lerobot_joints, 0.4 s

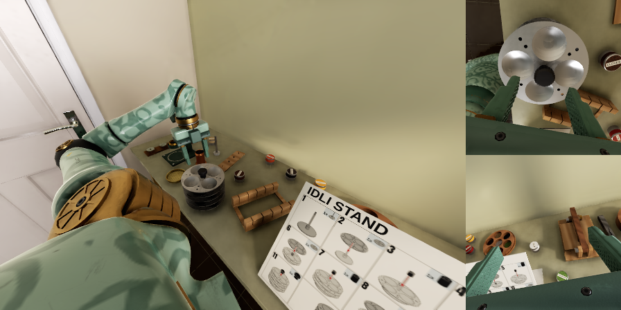R joints 30 110 19 135 -105 64 28, 440 -296 454, 85 19 -50, 22 -98 1, 110. L joints -56 64 87 119 -138 139 46, 263 528 218, 6 -8 -99, 100 5 6, 60. Torso joints 283. Base. Head 59 34. Camera 134 75 537, 43 71 -56, 85 -52 0
{"right_j1.pos": 30.0, "right_j2.pos": 110.2, "right_j3.pos": 18.7, "right_j4.pos": 135.1, "right_j5.pos": -104.7, "right_j6.pos": 64.1, "right_j7.pos": 28.5, "right_grip.pos": 100, "left_j1.pos": -55.8, "left_j2.pos": 64.3, "left_j3.pos": 87.4, "left_j4.pos": 119.4, "left_j5.pos": -137.9, "left_j6.pos": 138.7, "left_j7.pos": 45.5, "left_grip.pos": 54, "t1.pos": 283.3, "forward.pos": 0.0, "left.pos": 0.0, "turn_left.pos": 0.0, "pan.pos": 58.6, "tilt.pos": 34.3}

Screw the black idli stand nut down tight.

{"right_j1.pos": 29.9, "right_j2.pos": 110.1, "right_j3.pos": 18.7, "right_j4.pos": 135.1, "right_j5.pos": -104.8, "right_j6.pos": 64.1, "right_j7.pos": 28.5, "right_grip.pos": 100, "left_j1.pos": -53.3, "left_j2.pos": 59.1, "left_j3.pos": 91.6, "left_j4.pos": 106.6, "left_j5.pos": -127.8, "left_j6.pos": 139.5, "left_j7.pos": 32.1, "left_grip.pos": 54, "t1.pos": 283.2, "forward.pos": 0.0, "left.pos": 0.0, "turn_left.pos": 0.0, "pan.pos": 58.5, "tilt.pos": 34.3}
